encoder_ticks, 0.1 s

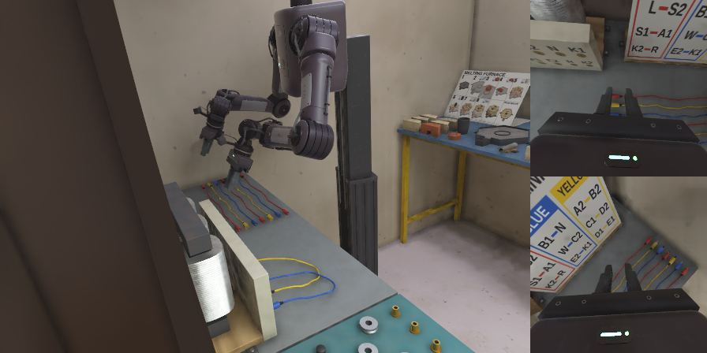R joints 5 20 -24 115 -53 -94 106, 461 -159 1053, 44 -23 -87, -45 -89 1, 22. L joints 18 39 -79 118 52 -82 43, 386 112 998, 49 12 -86, 25 -97 1, 22. Torso joints 942. Base. Camera 369 1249 1485, -9 -92 -38, -98 15 -12
2103,2277,1779,3356,1444,974,3252,22,2252,2486,1147,3393,2643,1111,2535,22,942,0,0,2048

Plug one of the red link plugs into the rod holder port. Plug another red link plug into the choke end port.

2113,2315,1775,3333,1468,996,3288,22,2338,2444,1056,3332,2691,1043,2634,22,942,0,0,2048
